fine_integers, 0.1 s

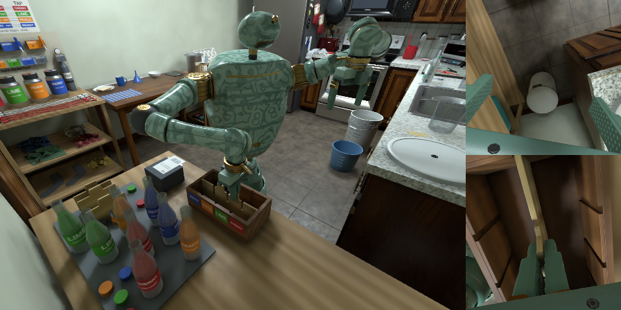R 477 -222 96, 0 -1 -100, 53 -85 0, 5. L 426 199 349, 0 0 -100, 0 100 0, 110. Base. Camera 979 -406 615, -79 28 -55, 33 94 0
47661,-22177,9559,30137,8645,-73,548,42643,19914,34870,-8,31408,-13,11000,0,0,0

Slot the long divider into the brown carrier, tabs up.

47699,-22176,9558,30129,8653,-83,2548,42668,19919,34860,-8,31404,-14,11000,-6,-6,3
